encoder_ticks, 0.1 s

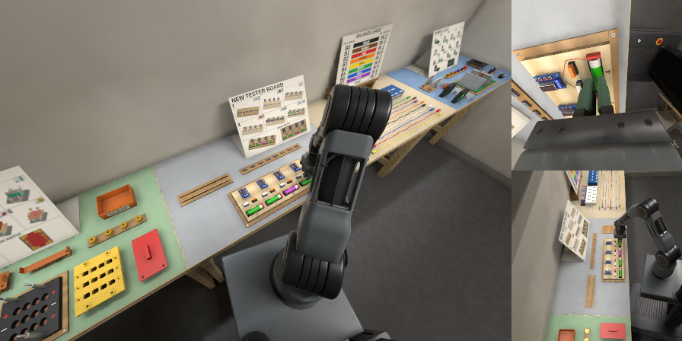R joints 35 34 115 0 31 43, 397 -235 70, 0 -1 -100, -98 -21 0, 7. Torso joints 526. Base. Head -19 53. Camera 10 142 746, 57 -20 -80, -32 -95 0
2444,2439,3355,2043,2395,2542,7,526,0,0,2048,1834,2648

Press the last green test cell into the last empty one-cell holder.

2433,2395,3334,2044,2460,2552,47,526,0,0,2048,1833,2648
